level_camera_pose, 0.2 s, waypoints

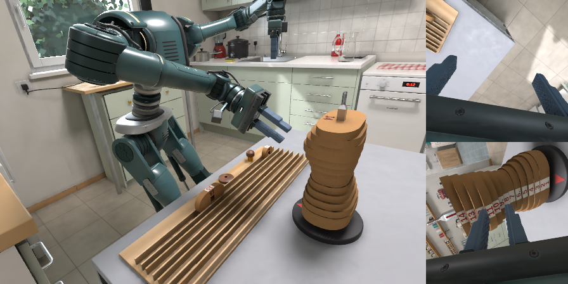R 144 219 510, 69 47 -55, -36 88 30, 24. L 238 90 1001, 0 100 0, 28 0 96, 110. Base. Camera 433, -3 41 91, 100 8 0
R536555377569547445464588530024 L560522500500600500528500596110 B500500500

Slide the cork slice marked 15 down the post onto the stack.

R523565380553572456444569546024
